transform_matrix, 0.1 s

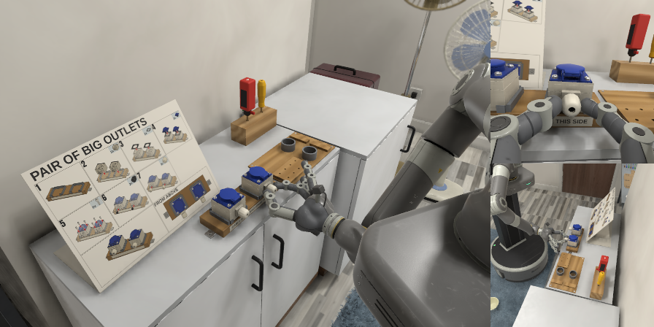R 576 74 52, 91 41 0, 41 -91 3, 21, tips 0 -24 175, 30 120 160, 0 20 178, -30 121 160. Base. Camera -88 411 674, 76 -29 -58, -36 -93 -1
matrix: -0.016 0.412 0.911 0.576 0.028 -0.911 0.412 0.074 0.999 0.032 0.003 0.052; gripper: 0.021; thumb: 0.000 -0.024 0.175; index: 0.030 0.120 0.160; middle: 0.000 0.020 0.178; ring: -0.030 0.121 0.160
base: 0.000 0.000 0.000

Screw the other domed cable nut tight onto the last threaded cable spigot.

matrix: -0.169 0.407 0.897 0.576 0.300 -0.846 0.441 0.073 0.939 0.344 0.021 0.052; gripper: 0.027; thumb: 0.000 -0.027 0.176; index: 0.030 0.124 0.157; middle: 0.000 0.023 0.178; ring: -0.030 0.124 0.158
